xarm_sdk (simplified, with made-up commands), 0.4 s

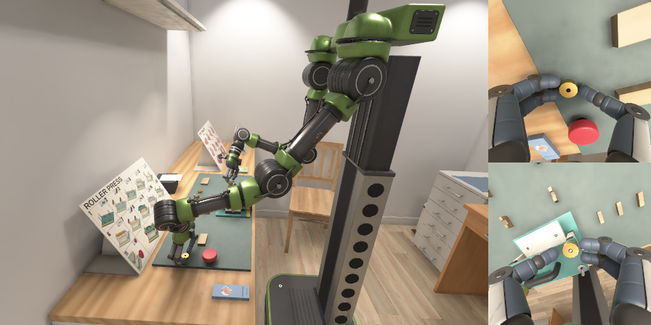R 479 -126 973, 12 0 -99, -34 -94 -4, 28, tips 0 -24 130, 12 22 131, -12 22 131. L 595 300 867, 0 0 -100, -38 -93 0, 24, tips 0 21 129, 12 -21 130, -12 -20 130. Base. Camera 377 961 1510, 3 -93 -37, -100 -4 3
right.set_servo_cartesian([478.5, -125.9, 972.5, -177.5, -6.5, -20.1])
right.set_gripper_position(190)
right.move_thumb(0.0, -23.5, 129.7)
right.move_index(11.5, 21.6, 130.8)
right.move_middle(-11.5, 22.0, 130.7)
left.set_servo_cartesian([595.4, 300.1, 867.3, 179.9, -0.2, -22.3])
left.set_gripper_position(161)
left.move_thumb(0.0, 20.7, 129.2)
left.move_index(11.5, -20.7, 130.1)
left.move_middle(-11.5, -19.9, 130.4)
base.move(0.0, 0.0, 0.0)

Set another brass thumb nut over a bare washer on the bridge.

right.set_servo_cartesian([515.4, -140.3, 986.5, -186.6, -22.5, 24.2])
right.set_gripper_position(229)
right.move_thumb(0.0, -26.3, 129.7)
right.move_index(11.5, 24.7, 130.7)
right.move_middle(-11.5, 25.1, 130.6)
left.set_servo_cartesian([591.7, 292.0, 876.4, 179.9, -0.2, -21.8])
left.set_gripper_position(101)
left.move_thumb(0.0, 18.7, 129.4)
left.move_index(11.5, -14.4, 130.1)
left.move_middle(-11.5, -18.3, 130.5)
base.move(-0.1, 0.0, 0.0)
